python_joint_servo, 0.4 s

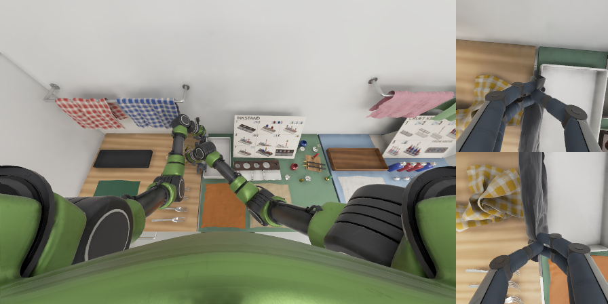R joints -44 14 79 28 -60 123, 456 183 120, 14 3 -99, 0 -100 -4, 0, tips 0 8 139, 12 16 145, -12 17 145. L joints 2 19 72 39 -81 79, 636 178 120, 25 3 -97, -1 -100 -3, 0, tips 0 7 141, 12 -3 144, -12 -2 144. Torso joints 773. Base. Head 0 63. Camera 98 2 959, 46 0 -89, 0 -100 0
right.servo_j([-0.760, 0.243, 1.376, 0.493, -1.039, 2.154])
right.gripper.move(0.000)
right.move_thumb(0.000, 0.008, 0.139)
right.move_index(0.012, 0.016, 0.145)
right.move_middle(-0.012, 0.017, 0.145)
left.servo_j([0.040, 0.327, 1.259, 0.685, -1.417, 1.379])
left.gripper.move(0.000)
left.move_thumb(0.000, 0.007, 0.141)
left.move_index(0.012, -0.003, 0.144)
left.move_middle(-0.012, -0.002, 0.144)
torso.move(0.773)
base.move(0.000, 0.000, 0.000)
head.move(0.002, 1.093)

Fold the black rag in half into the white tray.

right.servo_j([-0.704, 0.177, 1.416, 0.551, -1.030, 2.075])
right.move_thumb(0.000, 0.024, 0.128)
right.move_index(0.012, -0.002, 0.138)
right.move_middle(-0.012, -0.001, 0.138)
left.servo_j([-0.027, 0.329, 1.215, 0.654, -1.337, 1.402])
left.move_thumb(0.000, -0.011, 0.131)
left.move_index(0.012, 0.013, 0.135)
left.move_middle(-0.012, 0.012, 0.136)
